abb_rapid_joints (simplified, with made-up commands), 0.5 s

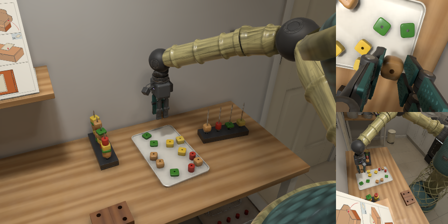R joints 113 27 46 72 -58 -66 -53, 924 -230 138, 1 0 -100, 99 -11 1, 30. Torso joints 681. Base. Camera 30 260 814, 72 -42 -55, -50 -86 1
MoveAbsJ [112.8,26.9,45.7,72.4,-58.4,-66.2,-52.8], v10, fine, tool0;
g_MoveTo 30.1;
Set_torso [680.6];
Set_base [0.0,0.0,0.0];

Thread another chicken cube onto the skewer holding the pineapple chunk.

MoveAbsJ [120.3,37.4,42.9,79.3,-59.5,-69.6,-54.9], v300, fine, tool0;
g_MoveTo 28.9;
